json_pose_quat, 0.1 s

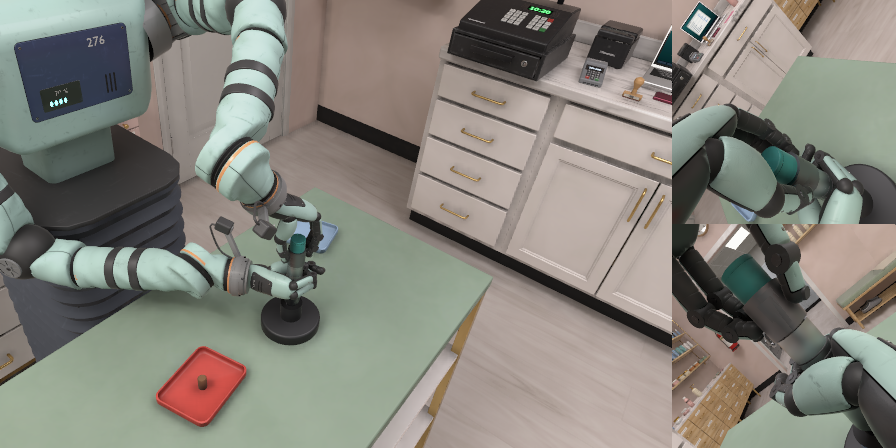R 548 85 102, 35 94 0, 94 -35 -1, 0, tips 17 51 94, 18 33 58, 4 32 56. L 535 35 161, 0 0 -100, -28 -96 0, 23, tips 13 -20 105, 20 -57 105, 5 -55 106. Base. Camera 887 -429 664, -42 68 -61, 80 59 10
{"right": {"position": [0.548, 0.085, 0.102], "rotation": [0.406, -0.581, -0.403, -0.579], "gripper": 0.000, "thumb": [0.017, 0.051, 0.094], "index": [0.018, 0.033, 0.058], "middle": [0.004, 0.032, 0.056]}, "left": {"position": [0.535, 0.035, 0.161], "rotation": [0.002, 0.990, -0.143, -0.001], "gripper": 0.023, "thumb": [0.013, -0.020, 0.105], "index": [0.020, -0.057, 0.105], "middle": [0.005, -0.055, 0.106]}, "base": [0.000, 0.000, 0.000]}

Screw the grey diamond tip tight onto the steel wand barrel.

{"right": {"position": [0.548, 0.084, 0.102], "rotation": [0.406, -0.580, -0.405, -0.579], "thumb": [0.021, 0.061, 0.086], "index": [0.017, 0.034, 0.054], "middle": [0.004, 0.036, 0.050]}, "left": {"position": [0.536, 0.035, 0.161], "rotation": [0.002, 0.983, -0.182, -0.002], "gripper": 0.007, "thumb": [0.014, -0.033, 0.102], "index": [0.020, -0.050, 0.103], "middle": [0.005, -0.051, 0.104]}}
